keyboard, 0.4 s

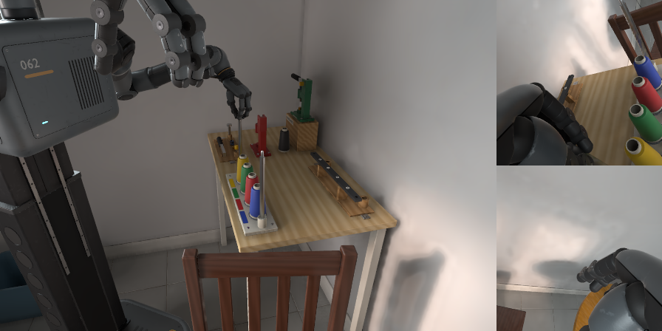R -103 53 325, 1 100 0, 93 0 -36, 96, tips 17 -13 122, 29 106 123, 6 107 125, -18 107 121. L -42 363 1088, 3 100 -2, -79 3 62, 2, tips 17 -37 123, 24 -54 124, 6 -57 124, -14 -43 56. Base. Camera 628, -1 47 88, 100 2 0

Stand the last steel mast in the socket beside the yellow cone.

L> a2 f15 x2
